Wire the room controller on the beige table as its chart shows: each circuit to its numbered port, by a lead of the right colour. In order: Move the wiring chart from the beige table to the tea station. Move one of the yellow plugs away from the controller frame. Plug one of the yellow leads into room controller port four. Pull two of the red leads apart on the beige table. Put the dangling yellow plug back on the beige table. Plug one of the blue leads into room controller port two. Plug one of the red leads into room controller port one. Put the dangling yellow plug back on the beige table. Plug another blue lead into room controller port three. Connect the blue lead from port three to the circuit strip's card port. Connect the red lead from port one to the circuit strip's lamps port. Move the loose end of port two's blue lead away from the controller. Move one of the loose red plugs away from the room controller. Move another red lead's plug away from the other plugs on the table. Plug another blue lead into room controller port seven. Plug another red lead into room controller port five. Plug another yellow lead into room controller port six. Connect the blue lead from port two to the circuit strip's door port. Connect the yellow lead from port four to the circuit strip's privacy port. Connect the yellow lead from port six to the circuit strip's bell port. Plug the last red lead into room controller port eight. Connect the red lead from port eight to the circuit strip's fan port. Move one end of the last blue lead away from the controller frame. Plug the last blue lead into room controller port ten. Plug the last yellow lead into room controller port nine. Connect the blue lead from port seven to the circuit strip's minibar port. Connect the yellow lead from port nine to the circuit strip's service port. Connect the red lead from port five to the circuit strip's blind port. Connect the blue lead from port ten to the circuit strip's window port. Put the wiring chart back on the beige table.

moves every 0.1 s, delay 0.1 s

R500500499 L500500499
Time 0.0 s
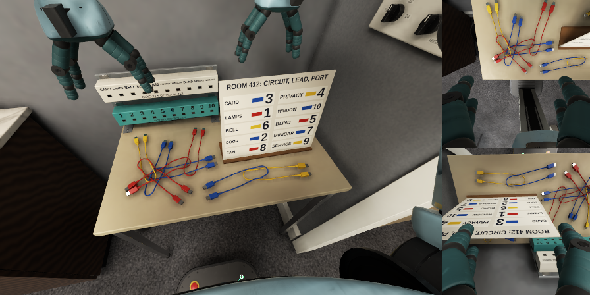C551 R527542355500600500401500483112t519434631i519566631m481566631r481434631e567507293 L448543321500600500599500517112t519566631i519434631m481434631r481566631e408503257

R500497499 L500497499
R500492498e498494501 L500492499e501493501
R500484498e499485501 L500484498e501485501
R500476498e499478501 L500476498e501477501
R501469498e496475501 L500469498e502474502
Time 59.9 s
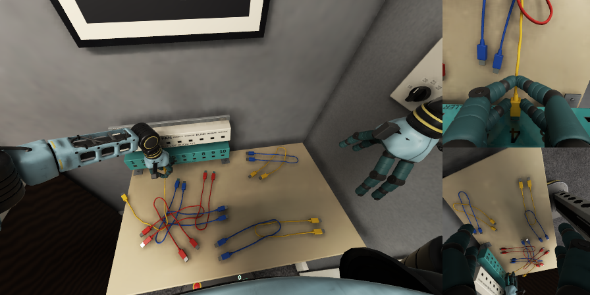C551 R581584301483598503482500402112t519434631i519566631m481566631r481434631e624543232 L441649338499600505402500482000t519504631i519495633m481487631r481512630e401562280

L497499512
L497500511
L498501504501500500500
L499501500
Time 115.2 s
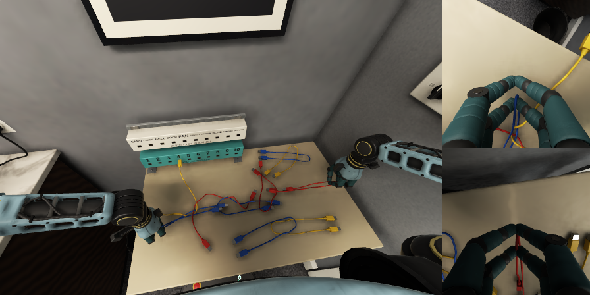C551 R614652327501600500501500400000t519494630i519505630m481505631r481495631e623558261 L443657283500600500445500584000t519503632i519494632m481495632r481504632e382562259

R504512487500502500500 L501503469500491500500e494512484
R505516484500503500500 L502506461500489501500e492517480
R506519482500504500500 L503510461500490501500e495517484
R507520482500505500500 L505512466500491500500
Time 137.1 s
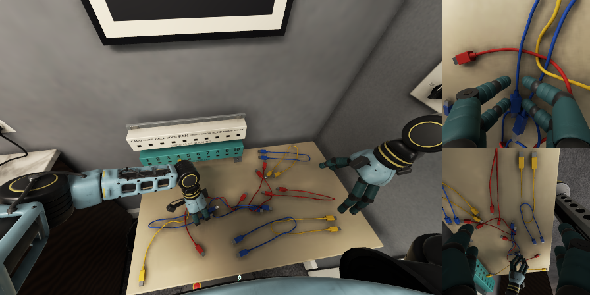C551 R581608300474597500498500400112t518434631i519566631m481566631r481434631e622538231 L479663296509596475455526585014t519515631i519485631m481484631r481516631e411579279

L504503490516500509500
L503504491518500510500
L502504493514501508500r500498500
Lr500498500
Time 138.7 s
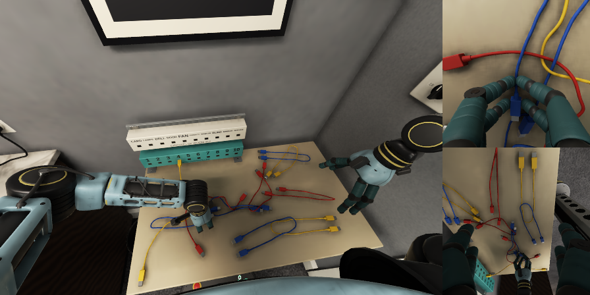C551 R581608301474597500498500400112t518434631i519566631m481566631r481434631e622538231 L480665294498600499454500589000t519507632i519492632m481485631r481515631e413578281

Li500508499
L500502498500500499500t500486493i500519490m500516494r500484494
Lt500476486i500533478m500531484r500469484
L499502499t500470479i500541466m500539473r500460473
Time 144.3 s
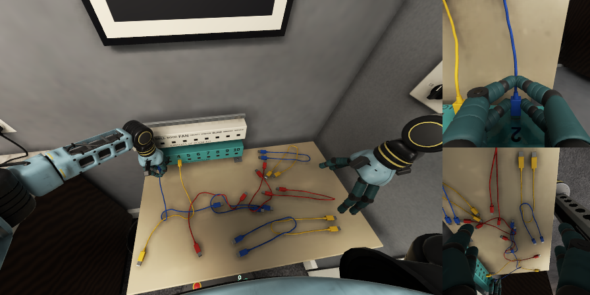C551 R581608301474597500498500400112t518434631i519566631m481566631r481434631e622538231 L435649339500600500401500485000t519504632i519494632m481487631r481512631e399572276

R499500500 L497499512
L497500511
L499501505
L499500499
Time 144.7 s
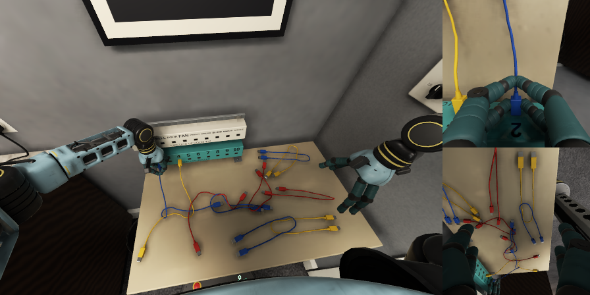C551 R581608301474597501498500400112t518434631i519566631m481566631r481434631e622538232 L435649341500600500401500485000t519504632i519494632m481487631r481512631e400572277

L500500499
hold
hold
hold
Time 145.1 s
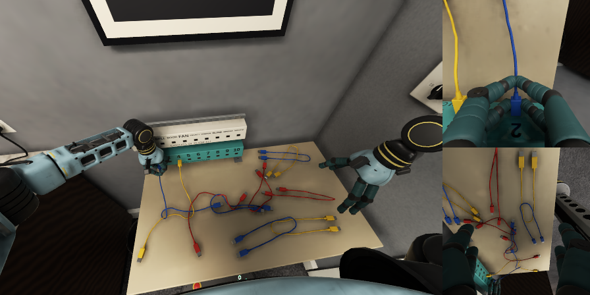C551 R581608301474597500498500400112t518434631i519566631m481566631r481434631e623538231 L435649340500600500401500485000t519504632i519494632m481487630r481512631e399572275

L500499499
hold
hold
hold
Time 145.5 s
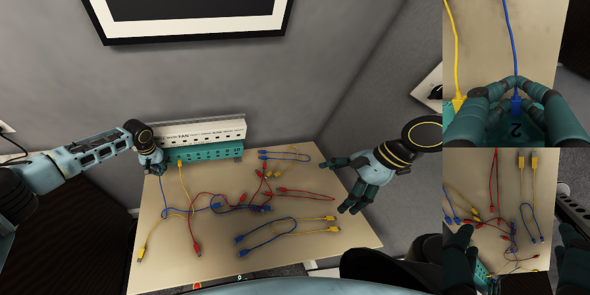C551 R581608300474597500498500400112t518434631i519566631m481566631r481434631e623538231 L435649339500600500401500485000t519504632i519494632m481487631r481512631e399572275

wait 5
Lt500476484i500535473m500534478r500466478
L499500500t500493494i500516489m500518491r500483491
Lt500512499i500492498m500498499r500503499
Lt500517500i500484500m500492501r500509501
Lt500518501i500482501m500491501r500509501
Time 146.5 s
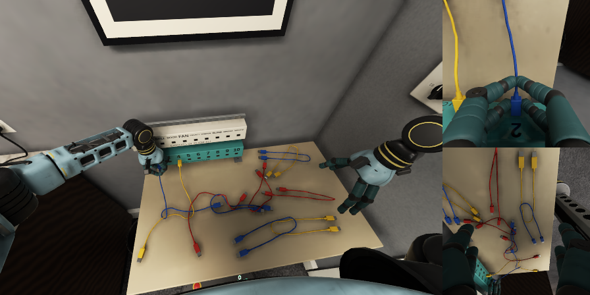C551 R581608300474597500498500400112t518434631i519566631m481566631r481434631e622538231 L435649340500600500401500485001t519510630i519492630m481485630r481515630e399572275

Lt500509501i500488501m500492501r500508501
Lt500502500i500496500m500497500r500503500
hold
Lr500499500
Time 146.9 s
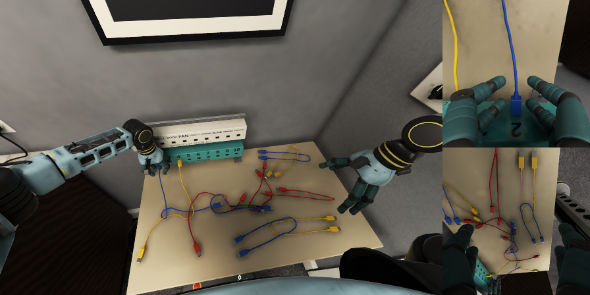C551 R581608300474597500498500400112t518434631i519566631m481566631r481434631e622538230 L435649340500600501401500485028t519522631i519478631m481478631r481522631e399572275

L500498499
L500495495
L501491490
L503485478500501500500
L505479466500502500500
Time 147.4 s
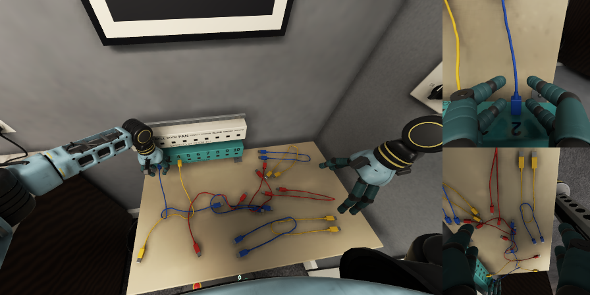C551 R581608300474597500498500400112t518434631i519566631m481566631r481434631e622538230 L435647338500600501401500485028t519522631i519478631m481478631r481522631e396570273

L509480458500510500500
L512486457499520500500
L515495460499531500500
L517501463499538500500
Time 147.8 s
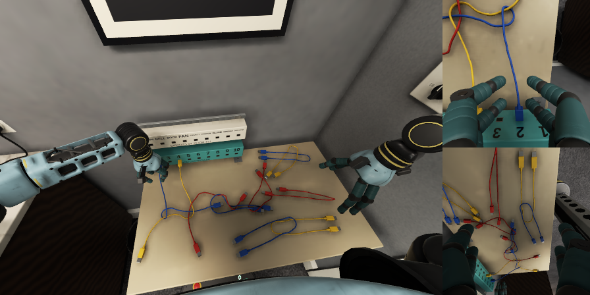C551 R581608300474597500498500400112t518434631i519566631m481566631r481434631e623538231 L438641325500600501400500499028t519522631i519478631m481478631r481522631e389568267

L518504465499542500500e494497494
L518505466499543500500
L518504467499543500500
L519505467499542500500
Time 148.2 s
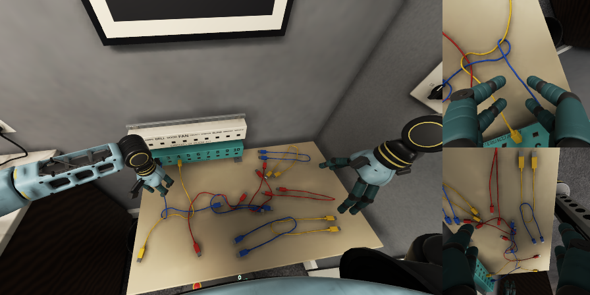C551 R581608300474597500498500400112t518434631i519566631m481566631r481434631e622538231 L445642313500600501412499547028t519522631i519478631m481478631r481522631e387567265

L520505468499542500500
L521505469499543500500
L521505470500543500500
L522504471500543500500e506500507
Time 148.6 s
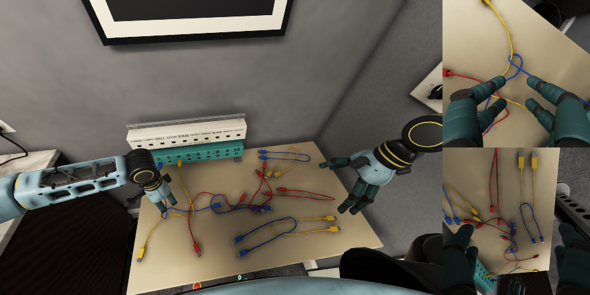C551 R581608301474597500498500400112t518434631i519566631m481566631r481434631e622538231 L452644302500600500446500584028t519522631i519478631m481478631r481522631e388568265

L522504471500542500500e508500509
L523504471500542500500e510498512
L524505471500542500500e512501513
L525505471500543500500
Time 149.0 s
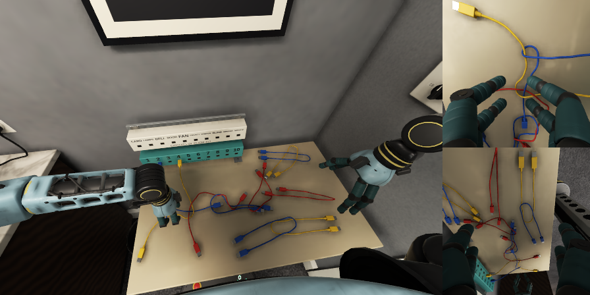C551 R581608301474597500498500400112t518434631i519566631m481566631r481434631e622538231 L460646292500600501494499600028t519522631i519478631m481478631r481522631e391568269

L526505471499543500500
L526504470499542500500
L526507472500540500500
L524511474500536500500
